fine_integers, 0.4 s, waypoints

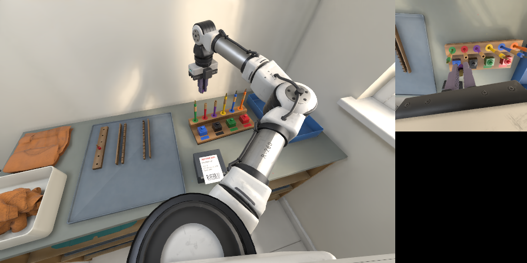R 819 -71 1052, 1 0 -100, 42 -91 1, 11. Base. Camera 246 -6 1464, 62 -5 -78, -7 -100 0
81857,-7120,105226,30623,6780,100,1119,0,0,0

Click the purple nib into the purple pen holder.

83182,-13930,101247,31050,4191,20,19,1,0,0
